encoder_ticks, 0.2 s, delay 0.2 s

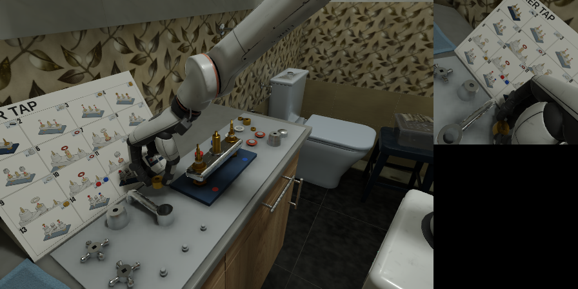R joints -21 23 108 22 15 -36, 646 266 62, 1 1 -100, 87 49 1, 19, tips 22 46 176, 34 87 178, 8 85 177, -14 58 83, -30 57 75. Torso joints 520. Base. Camera 192 515 453, 60 -61 -52, -72 -69 -2
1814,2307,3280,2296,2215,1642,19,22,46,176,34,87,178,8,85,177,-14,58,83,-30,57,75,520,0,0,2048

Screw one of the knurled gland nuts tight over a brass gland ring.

1836,2193,3317,2226,2311,1643,4,24,75,165,31,71,172,8,72,172,-15,60,80,-30,59,72,520,0,0,2048
